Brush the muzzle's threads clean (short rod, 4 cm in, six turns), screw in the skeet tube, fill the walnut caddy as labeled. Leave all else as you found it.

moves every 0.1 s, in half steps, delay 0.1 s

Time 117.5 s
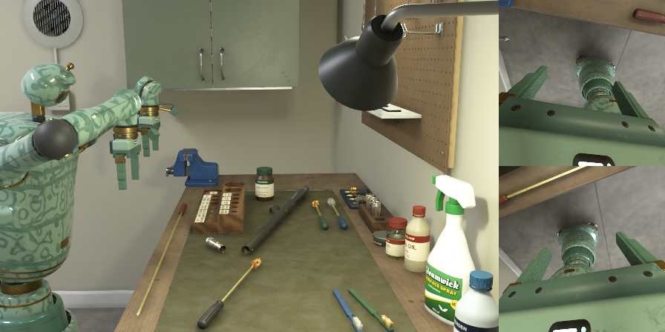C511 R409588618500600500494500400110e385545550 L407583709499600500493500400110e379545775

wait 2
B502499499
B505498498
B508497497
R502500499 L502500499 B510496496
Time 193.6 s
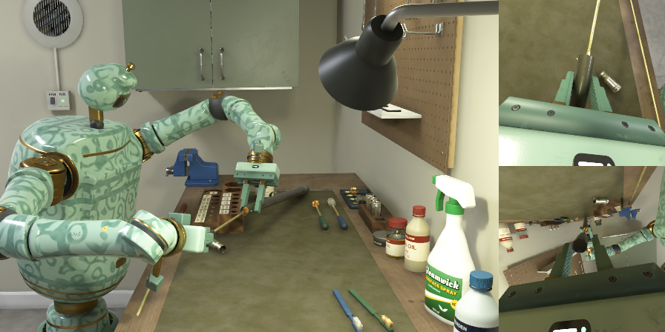C511 R470592514531522592405501532034e382579482 L492599582479578441405500533028e472539679

R498500501522496466500
R498498501490492430500e501508502
R497498502476494428500
R496498501484498462500
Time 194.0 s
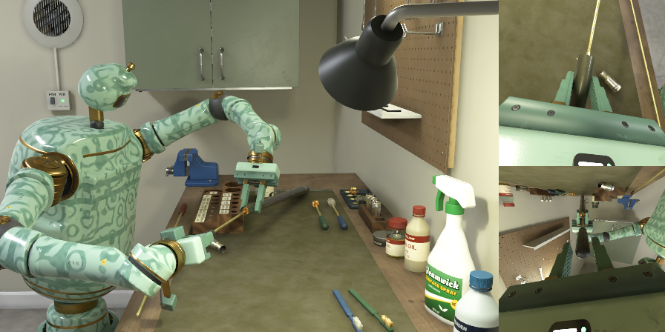C511 R470592514533507594411537528034e382582482 L492599582479578441405500533028e472539679

hold
R498498501
hold
R498498501500498500466
hold
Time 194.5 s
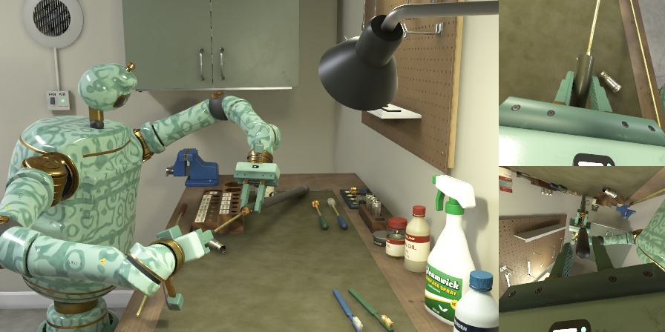C511 R470592514533508594413541527034e382582483 L492599582479578441405500533028e472539679

R498498501500500500500
hold
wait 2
R498498504
R499496506497500500500
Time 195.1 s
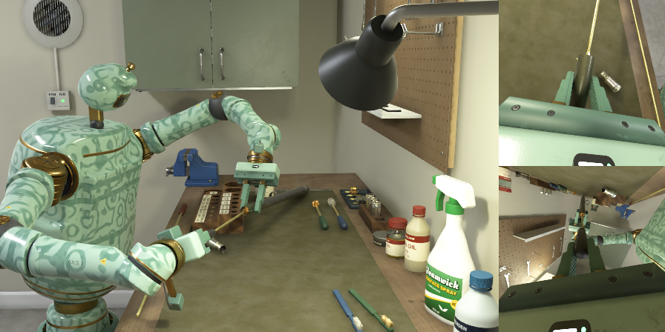C511 R470592514532508594413541526020e382582483 L492599582479578441405500533028e472539679

R500494507
R501494512498500501500
R501496512508502524500
R502496509523506565500
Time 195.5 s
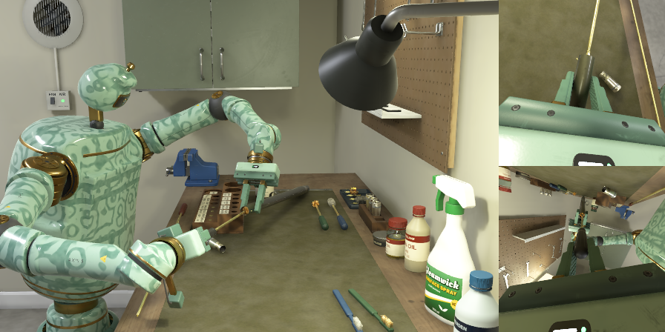C511 R470591515532509594410535527020e382581482 L492599582479578441405500533028e472539679

R502498509535510594500
R500498507539512603500
R498498504540512605500
R500496503540512605500e499486498
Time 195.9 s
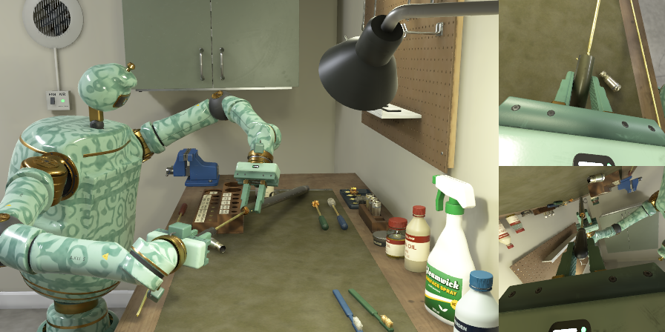C511 R470591516532510594411469533020e382580482 L492599582479578441405500533028e472539679

R501498502540514605500
R500498500539514603500
R497498500539512606500
R497498500537512604500
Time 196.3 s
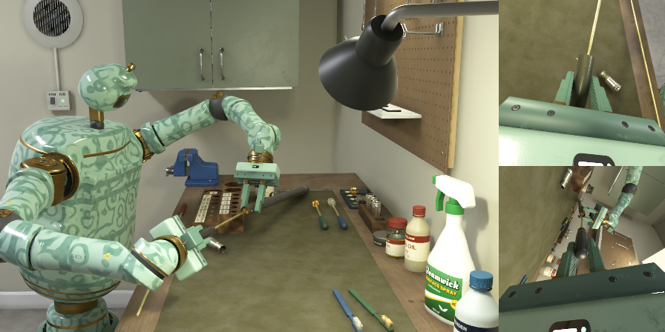C511 R470591516532509594475405518020e382578482 L492600582479578441405500533028e472539679

R498500501537512604500
R500498500536512603500
R500498500537512604500e500486500
R497498500537512604500
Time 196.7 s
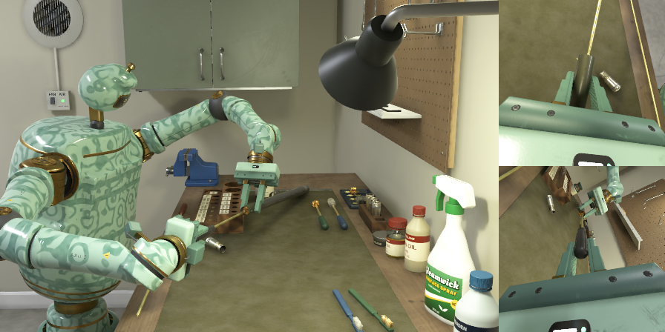C511 R470591516532509594542409495020e383576482 L492600582479578441405500533028e472539679

R497498500537512604500
R497500500537512604500
R500500500539512603500
R498498501539512603500
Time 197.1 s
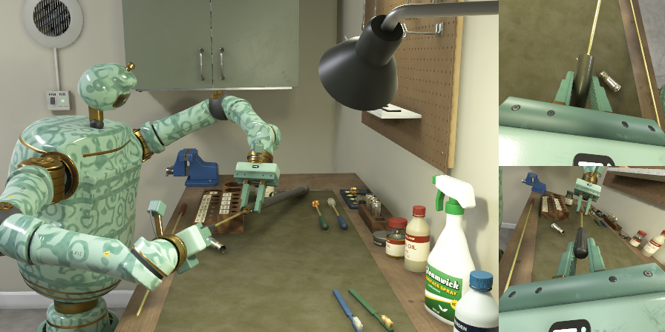C511 R470591516532509594593480471020e383575482 L492600582479578441405500533028e472539679

R498496501537512604500e502486499
R498498501539512606500
R500498500539512603500
R499498498539512603500
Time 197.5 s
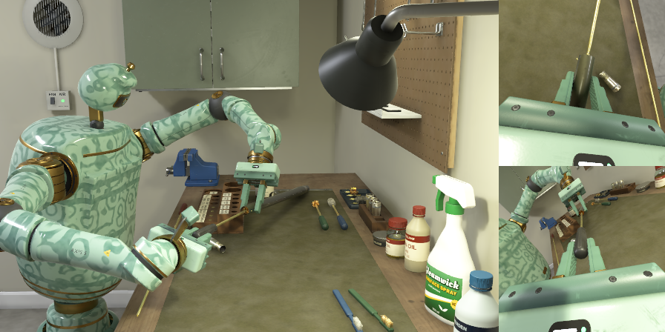C511 R470591516531509594581550468020e383573482 L492599582479578441405500533028e472539679

R497498500537512604500
R498498501537512604500e500486500
R498500501539512606500
R500498500537512604500
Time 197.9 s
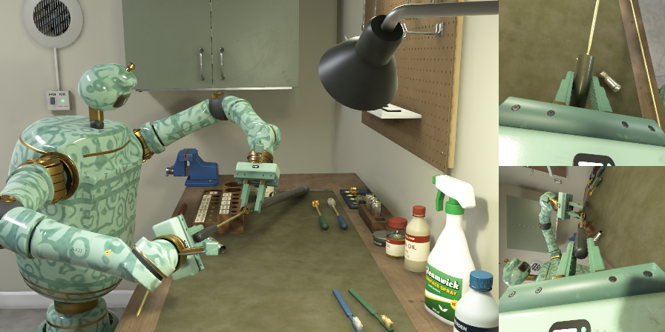C511 R470591516531509595507599488020e384571482 L492599582479578441405500533028e472539679

R498500501530510580515
R498498501514506539500
hold
R497498500
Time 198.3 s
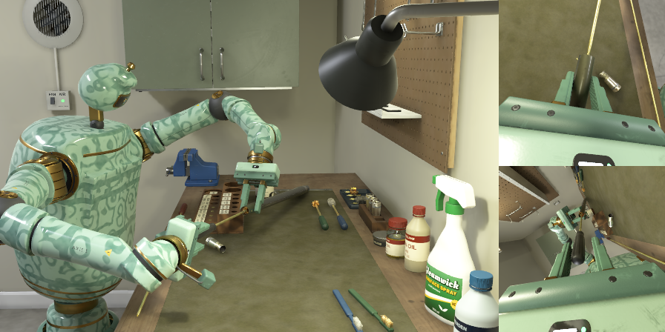C511 R470591516532509594470595501035e384570482 L492599582479578441405500533028e472539679

hold
hold
R498496501494498485500
R498494501487498472500
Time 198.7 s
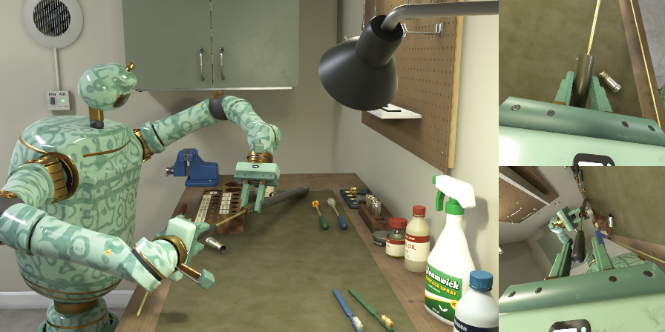C511 R471591516532510594477597498035e384570482 L492599582479578441405500533028e472539679

R498494501485496466500
R497496502485496466500
R497494502487496465500
R498494501484496462500
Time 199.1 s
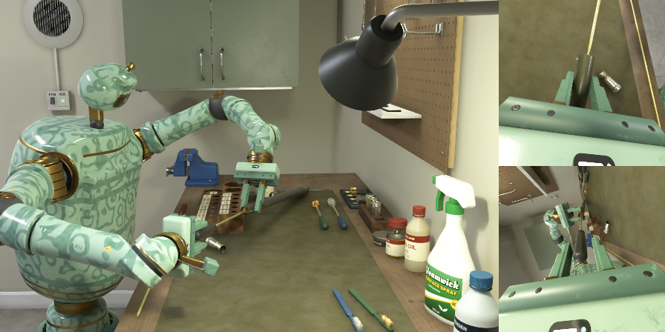C511 R470590516532511594503599488035e383570482 L492599582479578441405500533028e472539679

R498496501476494438500
R497498500467490412500e500500500
R497498500463488400500
R498498501462488399500
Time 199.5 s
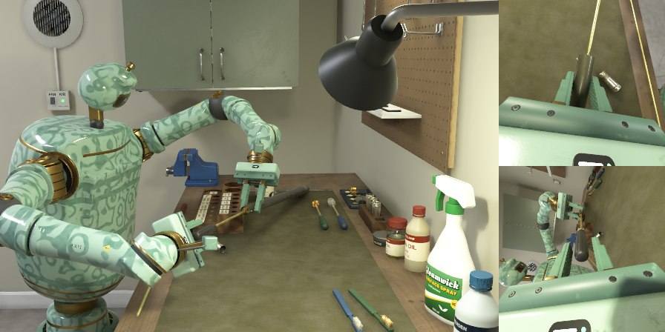C511 R471589516532511594556578472035e383571482 L492599582479578441405500533028e472539679

R498500501461488400500
R497498500461488397500
R497496500461488397500
R497498500461488397500
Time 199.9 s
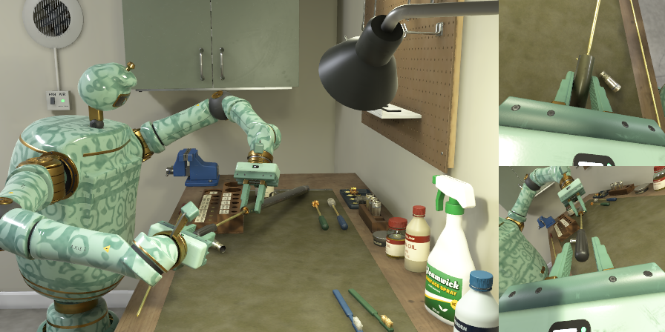C511 R471590516532511594594508467035e382573482 L492599582479578441405500533028e472539679

R497498502462488399500
R498498501462488399500
R497498500461488397500e502502499
R497498500462488399500
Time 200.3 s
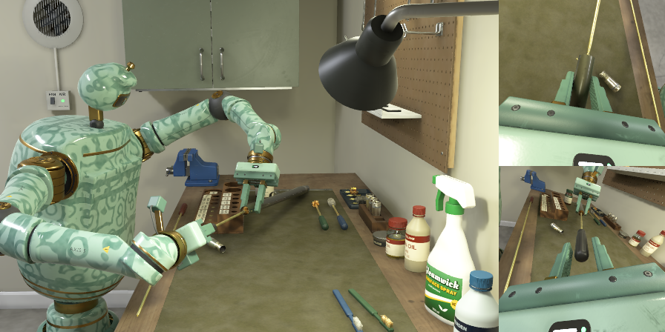C511 R471590516532511594566426486035e382575482 L492600582479578441405500533028e472539679

R498498501462488399500
R498498501461488397500
R496498501461488397500
R496498501461488397500
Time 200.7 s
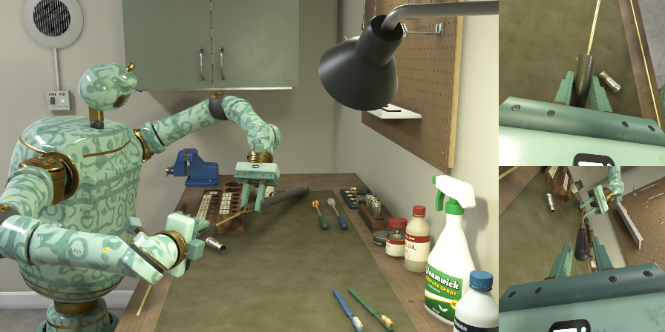C511 R470590516532511594505401510035e382577482 L492599582479578441405500533028e472539679

R497498500462488399500
R498498501462486399500e503502500
R498498501462486399500
R498498501461488397500
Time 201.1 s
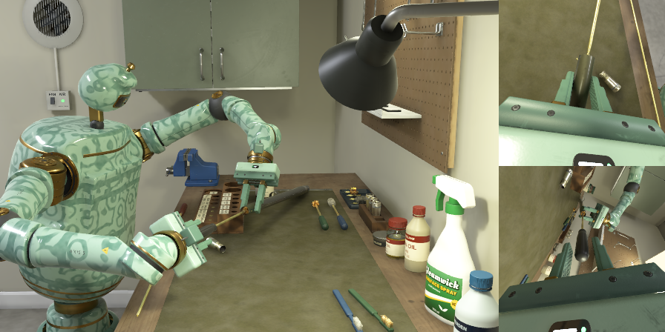C511 R471589516532511594434432531035e382578482 L492600582479578441405500533028e472539679

R497500500462488399500
R497498500462488399500
R498498501462486399500
R498498501461486397500e501502502
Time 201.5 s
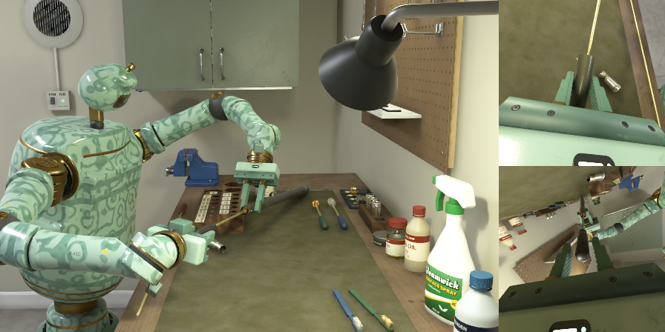C511 R471590516532512594405506532035e382580482 L492599582479578441405500533028e472539679

R498498501462488399500
R497498502464488405500
R497498502478492439500
hold
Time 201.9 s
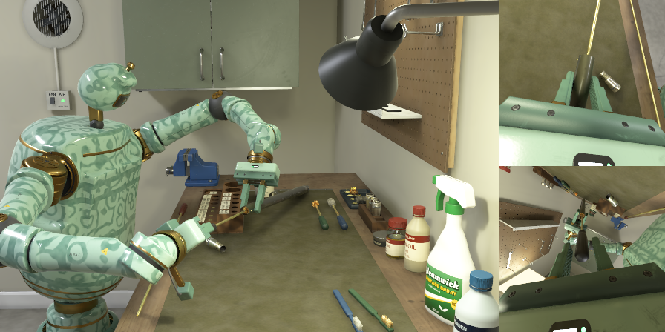C511 R471590516533511594428567517035e382581482 L492599582479578441405500533028e472539679

hold
R497498500500500500466
hold
R498498501
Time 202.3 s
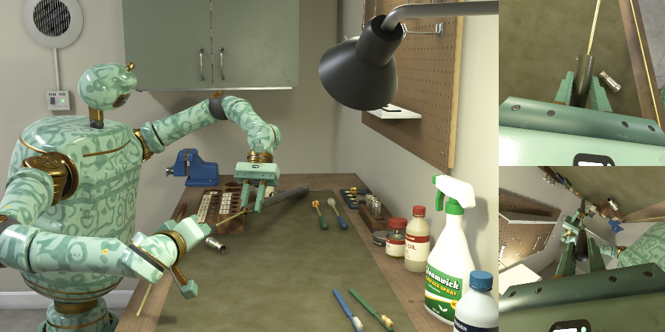C511 R471590516533511594429568516020e382581482 L492599582479578441405500533028e472539679

hold
R497498502502500506500
R498498501517504542500
R498498501531510582500
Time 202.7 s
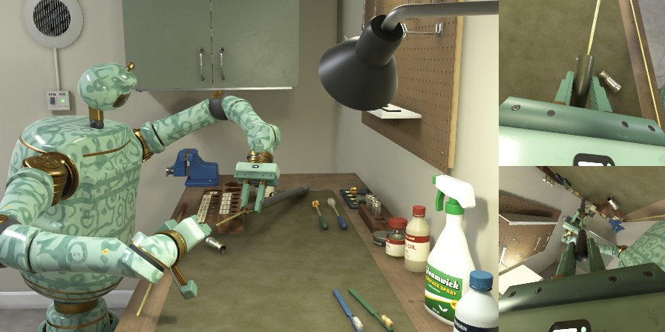C511 R471590516532511594416550523020e382581482 L492599582479578441405500533028e472539679

R497498502538512599500
R496498501539514603500
R498498501539514603500e499486498
R500498500539514603500
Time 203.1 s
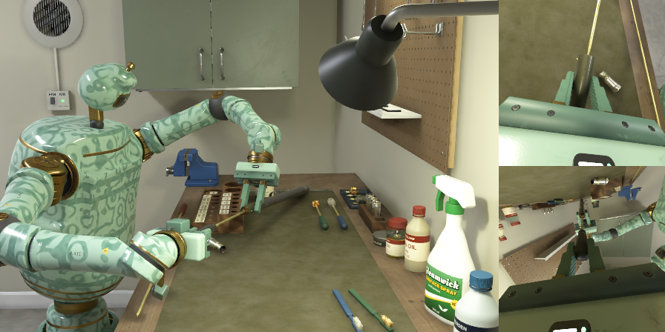C511 R470590516532512594408480533020e382579482 L492599582479578441405500533028e472539679

R500496500539514603500
R498498501540516605500
R497498500539516603500
R499498498539516603500
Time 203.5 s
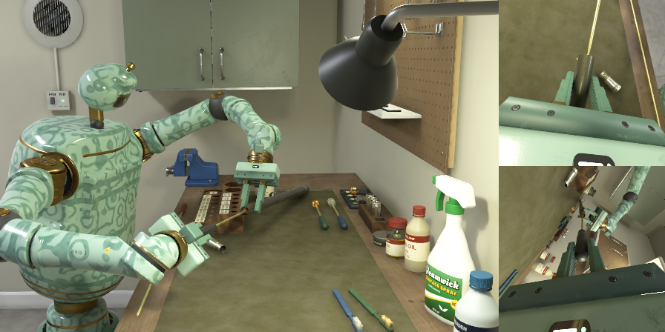C511 R470590516531511594464410522020e382578482 L492599582479578441405500533028e472539679

R500498500537516604500
R500500500537514604500e497486500
R497498500536514603500
R497498500537514604500
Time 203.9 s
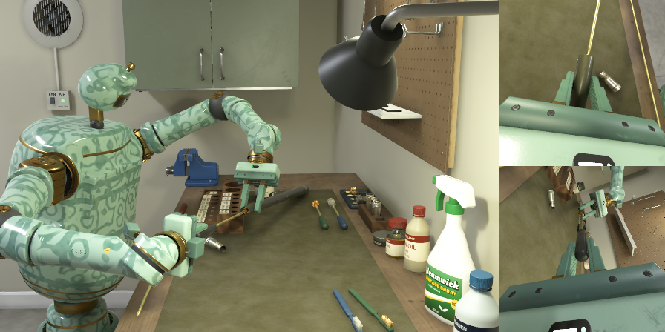C511 R470589516532511594540409497020e382576482 L492600582479578441405500533028e472539679

R498498501537514604500
R500498500536514603500
R498498501537514604500
R497498500539514606500e497486500
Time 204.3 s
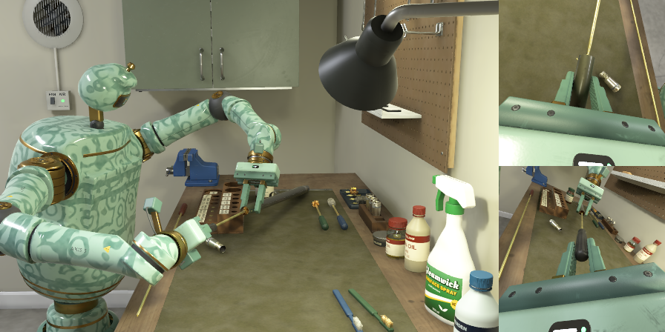C511 R470590516532511594591468473020e382575482 L492600582479578441405500533028e472539679

R497498500539514603500
R500498500538514601500
R500498500539514603500
R498498501539514606500
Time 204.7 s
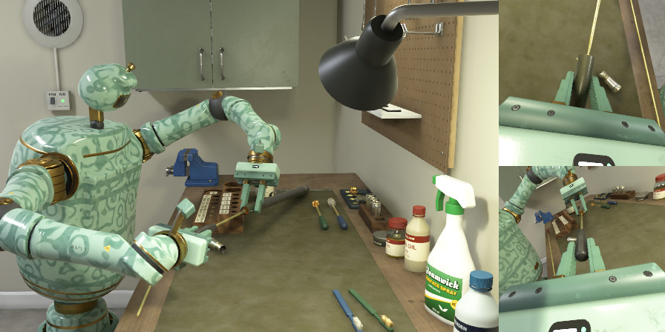C511 R470590516531511594582548467020e383573482 L492599582479578441405500533028e472539679

R498498501537514604500
R498498501539514603500e500486500
R500500500539516603500
R498498501536514603500
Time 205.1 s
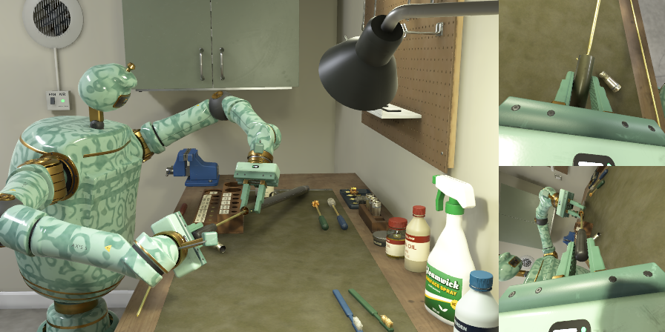C511 R470590516532511594529594480020e383570482 L492599582479578441405500533028e472539679

R498498501537514604500
R498498501534514597500
R500498500522508561500
R499500498508504521500
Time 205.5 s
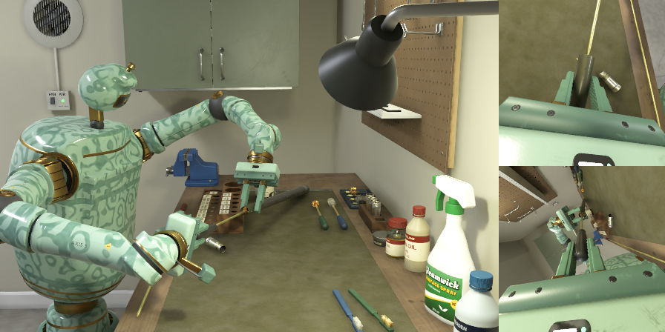C511 R471589516532511594464593501020e384569482 L492599582479578441405500533028e472539679

hold
hold
R498498501500502500515
hold
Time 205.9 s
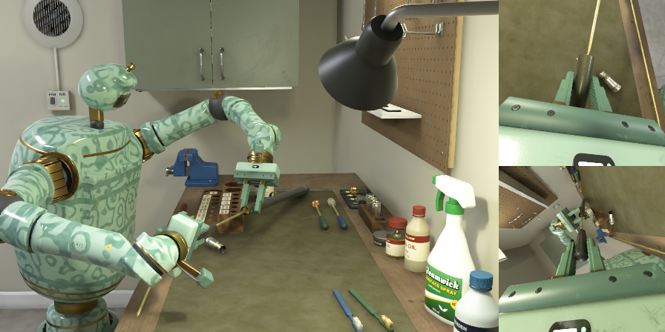C511 R471590516532511594462593502034e383569482 L492599582479578441405500533028e472539679

hold
hold
R497498500498500497500
R497498500494498489500
R498498501491498474500
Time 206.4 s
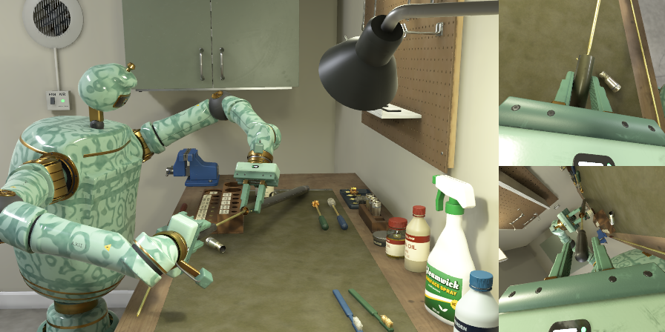C511 R471590516532511594466594500035e383569482 L492599582479578441405500533028e472539679

R497498502480494443500
R496498501468490414500
R497498500462488401500e500502500
R498498501461488400500
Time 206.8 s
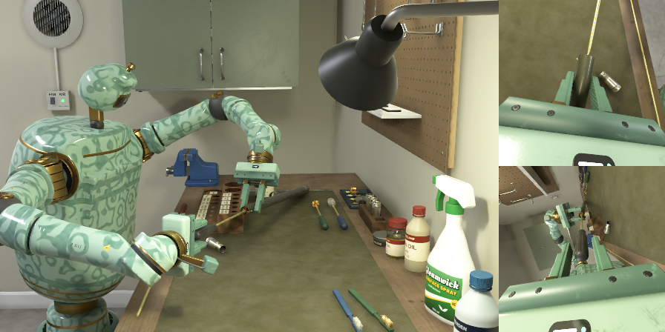C511 R470590516532511594522596481035e383571482 L492599582479578441405500533028e472539679

R498498501461488397500
R497498500462488399500
R497498500462488399500
R498498501462488399500
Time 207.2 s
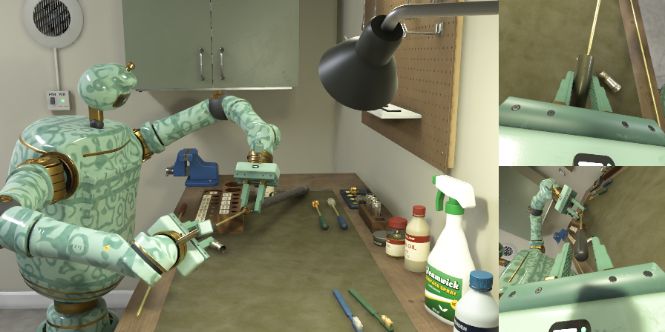C511 R471590516532511594577555467035e382573482 L492600582479578441405500533028e472539679

R498498501462488399500
R497498500461488400500e502502499
R497498500462488399500
R498498501461488397500
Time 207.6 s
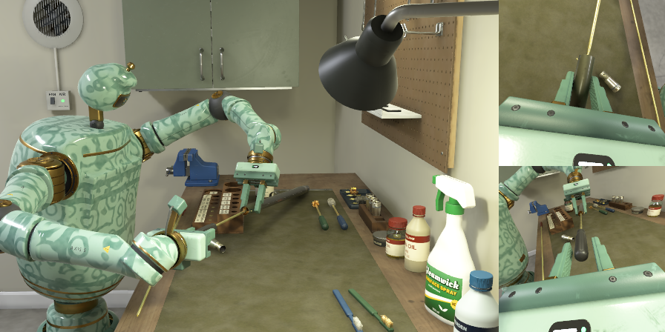C511 R471590516532511594590467473035e382574482 L492600582479578441405500533028e472539679

R498498501462488399500
R496498501461488397500
R497498500462488399500
R498498501461488397500
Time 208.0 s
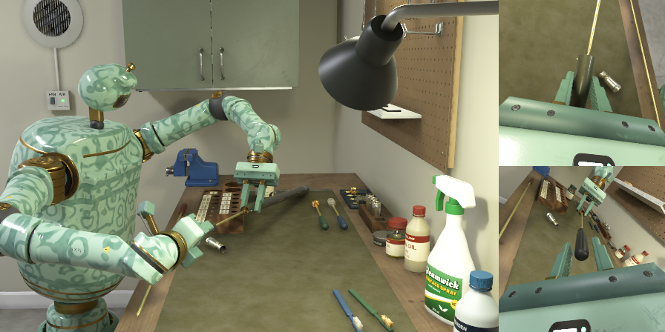C511 R471590516532511594541409497035e382576482 L492599582479578441405500533028e472539679

R498498501462488399500e500502500
R497498502461488397500
R497498500462488399500
R497500500462486399500
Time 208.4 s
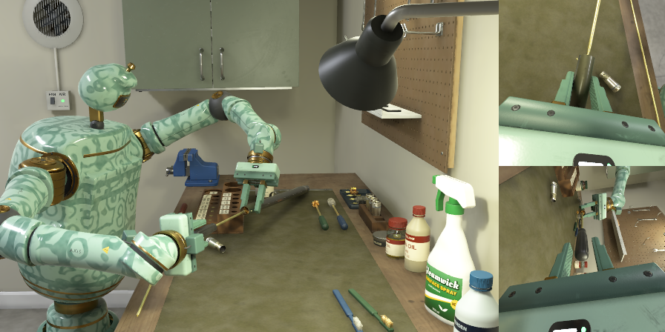C511 R471589516533511594475405520035e382577482 L492599582479578441405500533028e472539679

R498500501462486399500
R498498501462488399500
R497498502462488399500e500502500
R496496501462488399500
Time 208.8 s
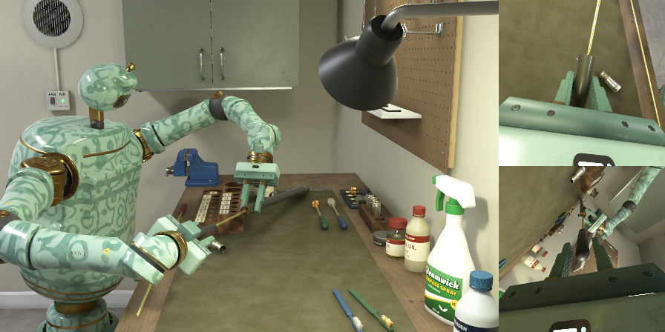C511 R471590516532511594416457534035e382579482 L492599582479578441405500533028e472539679

R497498500462488399500
R498500501462488399500
R498498501461486397500
R498498501464488405500
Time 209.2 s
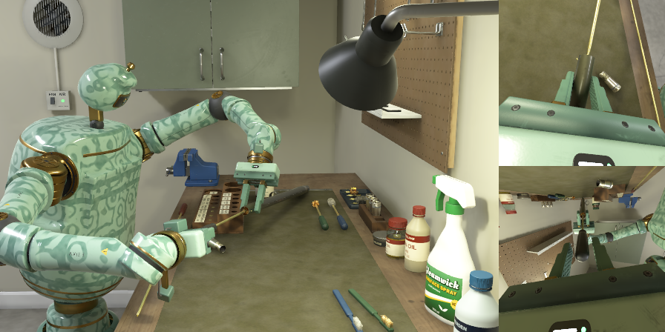C511 R471590516533511594411536527035e382581482 L492600582479578441405500533028e472539679

R498498501479492441500
R498498501492496479500
hold
R496498501500500500466
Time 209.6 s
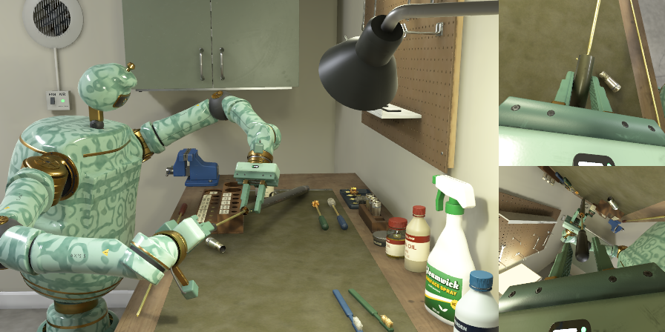C511 R471590516532511594429569516035e382582483 L492599582479578441405500533028e472539679

hold
R498498501
hold
R498498501503502508500
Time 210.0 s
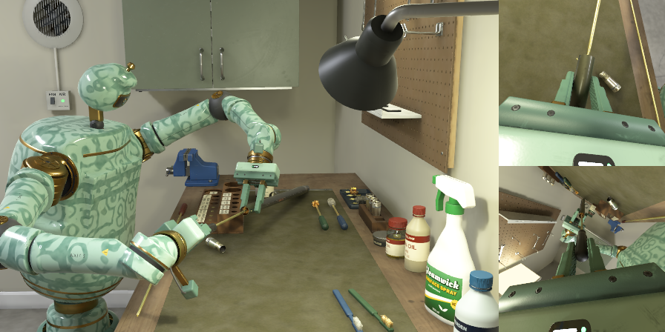C511 R471590516532511594429568516020e382582483 L492599582479578441405500533028e472539679

R498498501517506542500
R498498501531510582500e499486498
R498498501537514600500
R497496500539514603500
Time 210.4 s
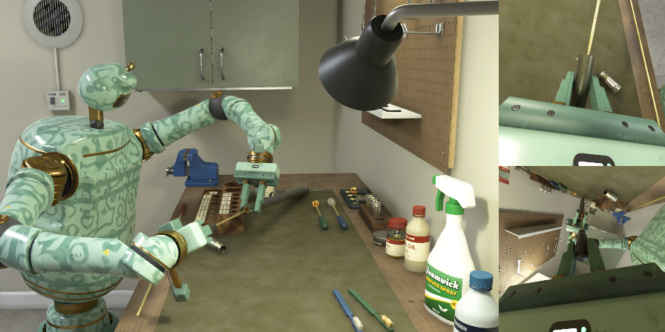C511 R471590516532511594409531527020e382580482 L492600582479578441405500533028e472539679

R497498500539514603500
R498498501539514603500
R500498500539516603500
R500498500539516603500
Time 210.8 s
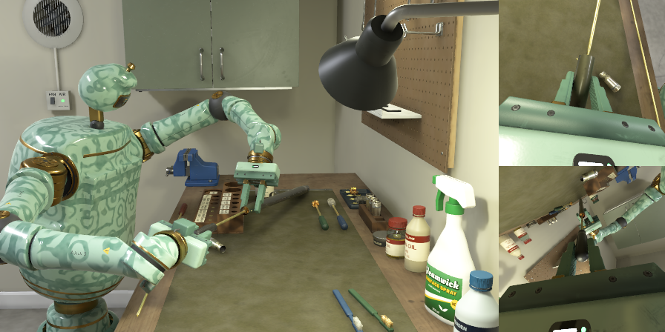C511 R470590517531511594419451533020e382579482 L492599582479578441405500533028e472539679

R500498500537516604500e499484498
R498498501536514603500
R497498500537514604500
R497500500537516604500
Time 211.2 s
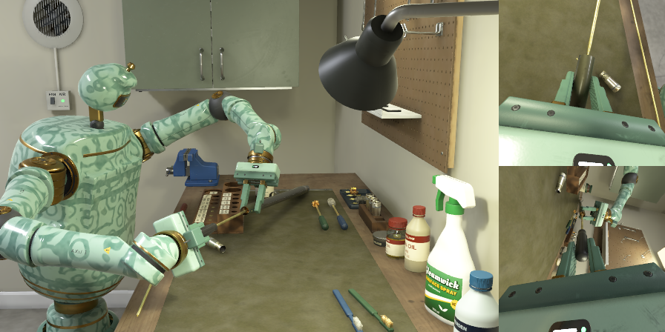C511 R470590517531511594482403517020e382577482 L492599582479578441405500533028e472539679

R500498500537514604500
R498498501539514606500
R498498501536514603500
R497498500537514604500e497486500
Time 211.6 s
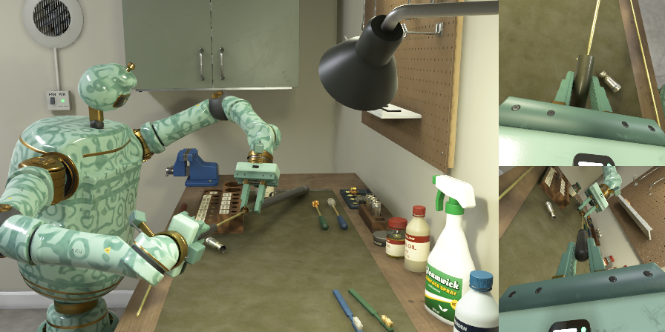C511 R470590517532511594565425487020e382576482 L492600582479578441405500533028e472539679

R497498500539514603500
R500498500536514603500
R500498500537514604500
R498500501539514606500
